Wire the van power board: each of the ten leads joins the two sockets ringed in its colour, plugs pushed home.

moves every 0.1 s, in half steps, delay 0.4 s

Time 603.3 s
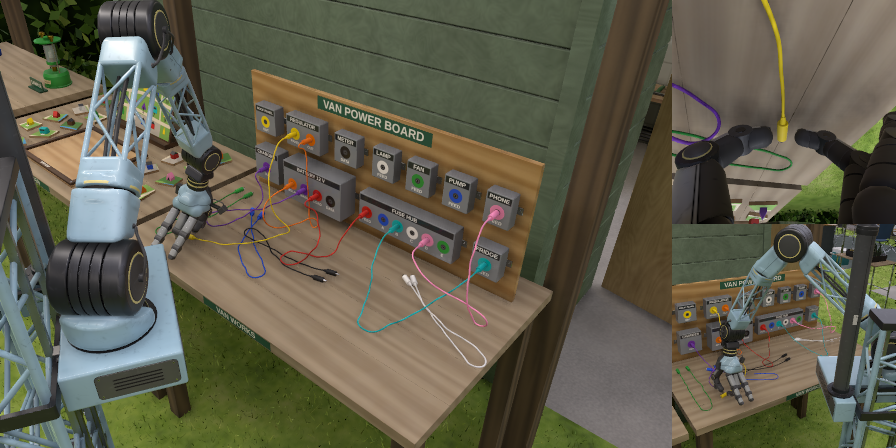C533 R395744606475597503459493409026t500474657i530624657m500523660r470625657e403578543

R500504497t500502501m500498500
Rt500505501m500495500
hold
Rm500495500
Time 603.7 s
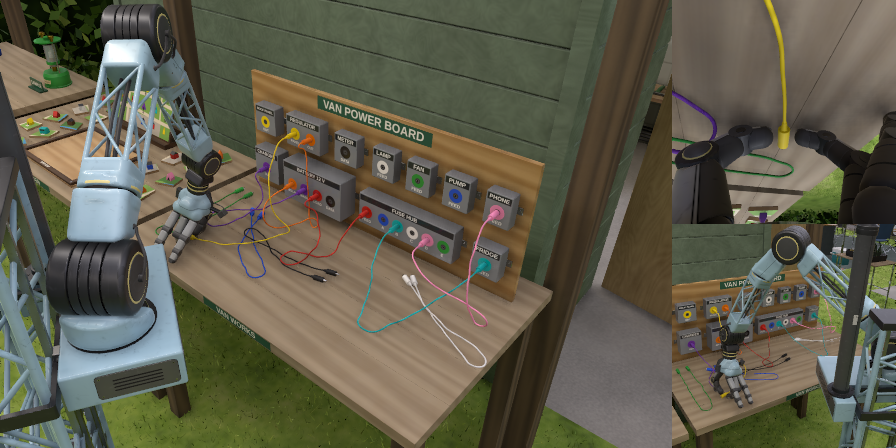C533 R395746606476597504459493409025t500475657i530624657m500523660r470625657e404580545

Rt500502501m500495500
Rt500502501m500495500
Rt500502501m500495500
Rt500503501m500495500
Rt500499501m500499500
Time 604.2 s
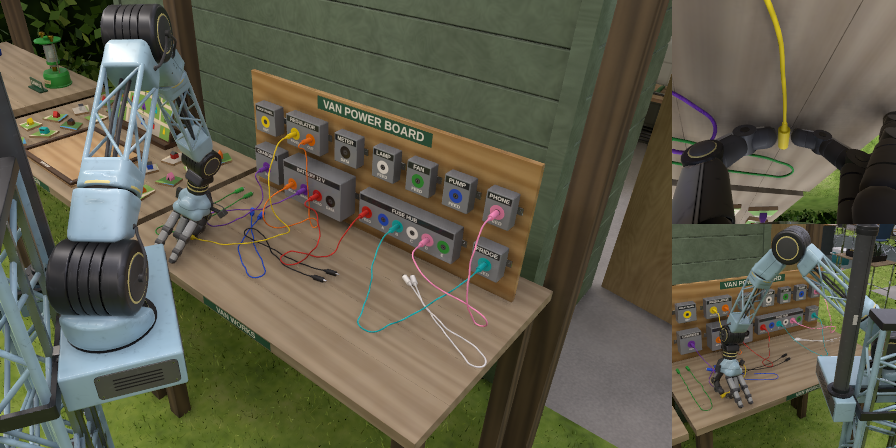C533 R395747606476597504459494409015t500479657i530624657m500518660r470625657e404580544

Rt500501499i500498502m500496497r500499501
Rt500504498i500493506m500492495r500495504
Rt500506497m500490494r500491508
Ri500492506
Rt500507498i500492506m500490495r500492506
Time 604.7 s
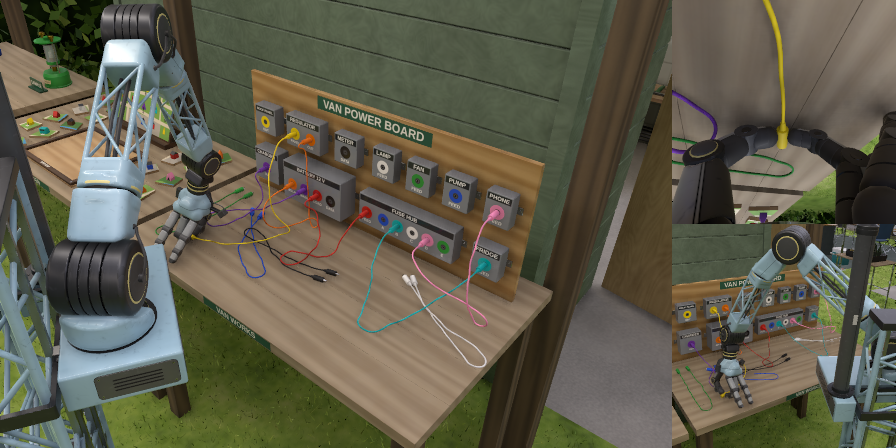C533 R395746606476597504459494409010t500480657i530624657m500514661r470625657e404580544

Ri500492506r500492506
Ri500492506r500492506
Rr500492505
R500502500t500508497i500492506m500486493r500497502
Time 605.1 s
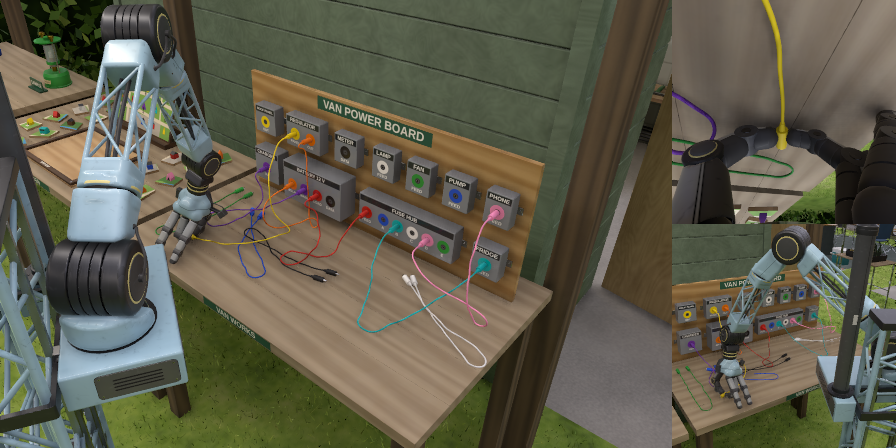C533 R395747606476597504459493409008t500481656i530619662m500512659r470617663e404580545

R500490500t500515492m500476484r500502499
R500474500t500521487m500467475r500499500
R499452499i500494504r500499500
R499430499500502500500t500519488i500495503m500470478
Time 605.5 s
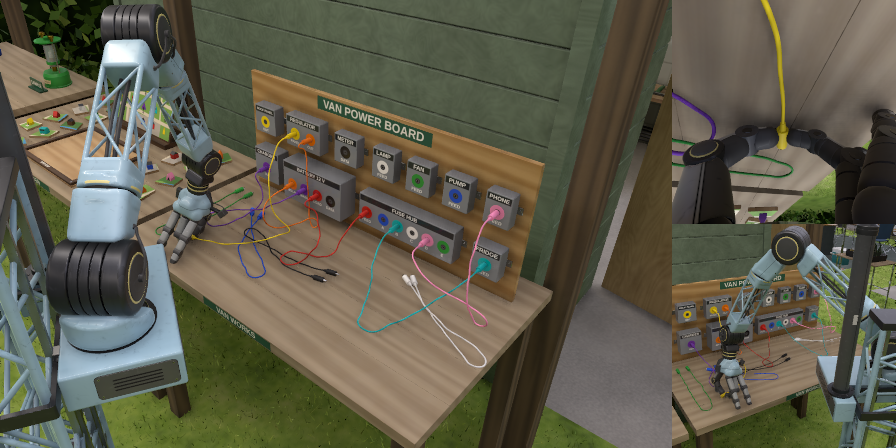C533 R395747606475597503459493409007t500482657i530616664m500513659r470608670e404580545

R500408500500512500500t500516491i500493504m500474483r500501500
R504394504501524499500t500513493i500492505m500479487r500502499
R511396517501544499500t500514492i500494503m500478486r500504498
R521408532500560497500t500516491m500474483r500503498
